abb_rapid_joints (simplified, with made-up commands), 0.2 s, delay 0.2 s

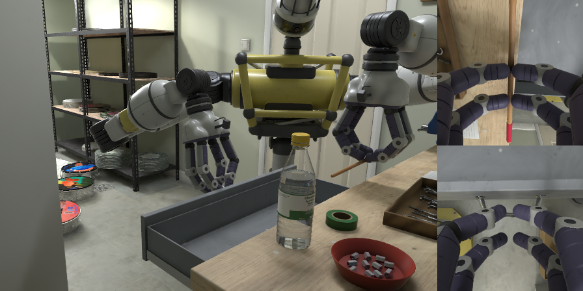R joints 60 48 -44 123 -102 100 -75, 629 -270 814, 23 25 -94, 75 -66 0, 10, tips 29 -18 234, 29 18 235, -29 18 235, -29 -18 234. L joints 103 24 -84 85 100 -102 114, 737 145 946, 0 0 -100, -62 -79 0, 2, tips 29 15 209, 29 -13 210, -29 -14 210, -29 14 210. Torso joints 452. Camera 1709 -192 1214, -97 -7 -24, -7 100 2
T_ROB_R: MoveAbsJ [59.7,47.8,-43.7,123.0,-102.1,99.9,-75.3], v10, fine, tool0;
T_ROB_R: g_MoveTo 10.4;
T_ROB_R: Set_thumb [29.1,-18.3,234.2];
T_ROB_R: Set_index [29.5,17.7,234.5];
T_ROB_R: Set_middle [-29.5,17.6,234.6];
T_ROB_R: Set_ring [-29.5,-17.7,234.4];
T_ROB_L: MoveAbsJ [103.2,24.5,-83.7,84.9,100.3,-102.2,114.1], v10, fine, tool0;
T_ROB_L: g_MoveTo 1.9;
T_ROB_L: Set_thumb [29.5,14.6,209.4];
T_ROB_L: Set_index [29.5,-13.0,209.7];
T_ROB_L: Set_middle [-29.5,-13.6,209.6];
T_ROB_L: Set_ring [-29.5,14.5,210.2];
Set_torso [451.9];

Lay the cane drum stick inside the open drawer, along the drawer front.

T_ROB_R: MoveAbsJ [60.5,48.7,-42.4,122.3,-100.6,100.2,-75.0], v100, fine, tool0;
T_ROB_R: g_MoveTo 26.2;
T_ROB_R: Set_thumb [29.1,-30.3,234.2];
T_ROB_R: Set_index [29.5,30.7,234.5];
T_ROB_R: Set_middle [-29.5,30.6,234.6];
T_ROB_R: Set_ring [-29.5,-30.7,234.4];
T_ROB_L: MoveAbsJ [102.7,23.0,-83.6,84.9,100.1,-101.8,115.2], v100, fine, tool0;
T_ROB_L: g_MoveTo 0.5;
T_ROB_L: Set_thumb [29.5,11.6,207.3];
T_ROB_L: Set_index [29.5,-6.5,205.8];
T_ROB_L: Set_middle [-29.5,-7.3,206.2];
T_ROB_L: Set_ring [-29.5,6.9,206.1];
